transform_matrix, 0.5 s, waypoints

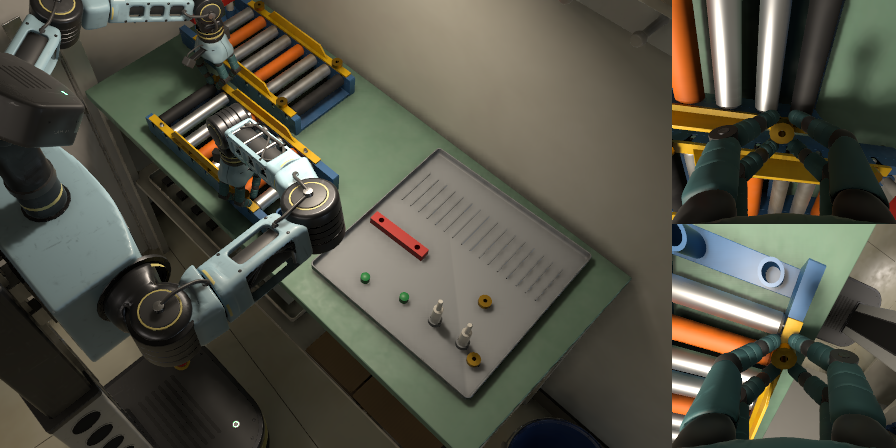R 402 52 80, 0 0 -100, -93 -37 0, 7, tips 18 -11 131, 19 12 131, -19 12 131, -19 -12 131. L 575 347 84, 0 0 -100, -16 99 0, 9, tips 19 12 131, 19 -13 131, -19 -13 131, -19 12 131. Base. Camera -17 -666 1264, 37 38 -85, 72 -69 0
right matrix: 0.367 -0.930 -0.004 0.402 -0.930 -0.367 0.000 0.052 -0.001 0.004 -1.000 0.080; gripper: 0.007; thumb: 0.018 -0.011 0.131; index: 0.019 0.012 0.131; middle: -0.019 0.012 0.131; ring: -0.019 -0.012 0.131
left matrix: -0.987 -0.164 0.004 0.575 -0.164 0.987 0.002 0.347 -0.004 0.002 -1.000 0.084; gripper: 0.009; thumb: 0.019 0.012 0.131; index: 0.019 -0.013 0.131; middle: -0.019 -0.013 0.131; ring: -0.019 0.012 0.131
base: 0.000 0.000 0.000

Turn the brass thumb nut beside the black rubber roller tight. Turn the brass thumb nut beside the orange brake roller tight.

right matrix: 0.601 -0.799 -0.001 0.402 -0.799 -0.601 0.003 0.053 -0.003 -0.001 -1.000 0.079; gripper: 0.000; thumb: 0.018 -0.007 0.131; index: 0.019 0.005 0.131; middle: -0.019 0.011 0.131; ring: -0.019 -0.009 0.131
left matrix: -0.909 -0.417 0.000 0.575 -0.417 0.909 0.001 0.347 -0.001 0.001 -1.000 0.083; gripper: 0.000; thumb: 0.019 0.006 0.131; index: 0.019 -0.009 0.131; middle: -0.019 -0.014 0.131; ring: -0.019 0.006 0.131
base: 0.000 0.000 0.001
